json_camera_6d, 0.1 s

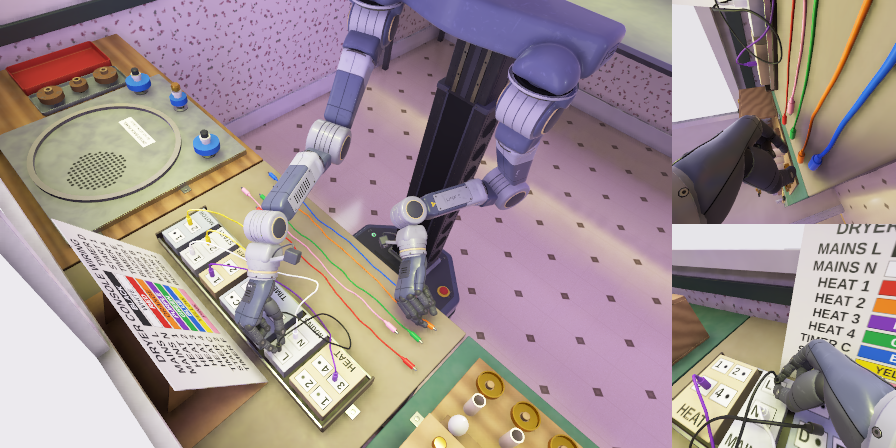R -121 241 888, 40 83 39, -66 56 -50, 0, tips 16 37 124, 17 57 126, 7 45 63, -10 43 56, -22 41 51. L 206 207 990, 58 80 14, 63 -55 55, 12, tips 14 -28 124, 15 -66 126, 7 -44 74, -10 -40 66, -21 -39 60. Base. Camera 920, 7 -62 -78
{"right": {"position": [-0.121, 0.241, 0.888], "rotation": [0.633, 0.057, -0.772, -0.660, 0.559, -0.501], "gripper": 0.000, "thumb": [0.016, 0.037, 0.124], "index": [0.017, 0.057, 0.126], "middle": [0.007, 0.045, 0.063], "ring": [-0.010, 0.043, 0.056], "little": [-0.022, 0.041, 0.051]}, "left": {"position": [0.206, 0.207, 0.990], "rotation": [-0.517, 0.225, 0.826, 0.631, -0.552, 0.545], "gripper": 0.012, "thumb": [0.014, -0.028, 0.124], "index": [0.015, -0.066, 0.126], "middle": [0.007, -0.044, 0.074], "ring": [-0.010, -0.040, 0.066], "little": [-0.021, -0.039, 0.060]}, "base": [0.000, 0.000, 0.000]}

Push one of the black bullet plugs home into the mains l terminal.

{"right": {"position": [-0.120, 0.242, 0.891], "rotation": [0.633, 0.063, -0.771, -0.660, 0.565, -0.496], "gripper": 0.000, "thumb": [0.016, 0.035, 0.124], "index": [0.017, 0.058, 0.126], "middle": [0.007, 0.045, 0.064], "ring": [-0.010, 0.043, 0.057], "little": [-0.021, 0.041, 0.051]}, "left": {"position": [0.206, 0.208, 0.990], "rotation": [-0.517, 0.224, 0.826, 0.631, -0.553, 0.544], "gripper": 0.012, "thumb": [0.015, -0.028, 0.124], "index": [0.015, -0.066, 0.126], "middle": [0.006, -0.044, 0.074], "ring": [-0.010, -0.041, 0.067], "little": [-0.021, -0.039, 0.060]}, "base": [0.000, 0.000, 0.000]}
